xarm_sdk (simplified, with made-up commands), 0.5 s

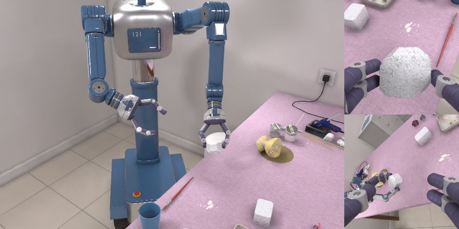R 705 6 281, 24 85 -46, 54 -51 -67, 66, tips 0 -42 145, 12 41 146, -12 41 146. L 656 244 128, 72 -13 -68, -27 -96 -11, 59, tips 0 43 145, 12 -34 147, -12 -34 147. Camera 1674 -74 835, -87 12 -48, 14 99 0
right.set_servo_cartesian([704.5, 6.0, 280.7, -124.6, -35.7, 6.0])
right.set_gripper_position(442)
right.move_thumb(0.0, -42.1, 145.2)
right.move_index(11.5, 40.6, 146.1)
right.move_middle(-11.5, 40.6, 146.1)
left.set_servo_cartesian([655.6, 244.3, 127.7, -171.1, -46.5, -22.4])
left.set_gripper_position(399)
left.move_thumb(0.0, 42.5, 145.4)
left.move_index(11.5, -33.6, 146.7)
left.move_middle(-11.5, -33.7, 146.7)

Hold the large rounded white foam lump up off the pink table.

right.set_servo_cartesian([705.0, 6.2, 280.4, -124.6, -35.7, 6.0])
right.set_gripper_position(444)
right.move_thumb(0.0, -42.4, 145.3)
right.move_index(11.5, 41.0, 146.1)
right.move_middle(-11.5, 41.0, 146.1)
left.set_servo_cartesian([688.3, 184.0, 173.4, -155.1, -48.9, -64.3])
left.set_gripper_position(303)
left.move_thumb(0.0, 40.8, 145.4)
left.move_index(11.5, -30.9, 146.4)
left.move_middle(-11.5, -30.9, 146.4)
